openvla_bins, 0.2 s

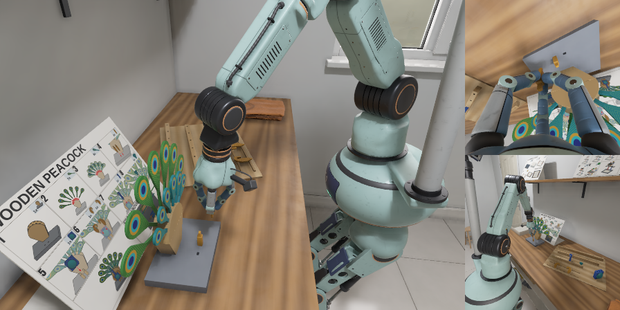R -49 121 685, -10 82 57, -90 17 -41, 6, tips 0 -12 147, 6 4 144, -11 8 147. Base. Camera 595, 2 -85 -52

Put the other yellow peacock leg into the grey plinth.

112 160 116 129 133 131 0 128 128 128 129 129 128 128 128 128 128 128 128
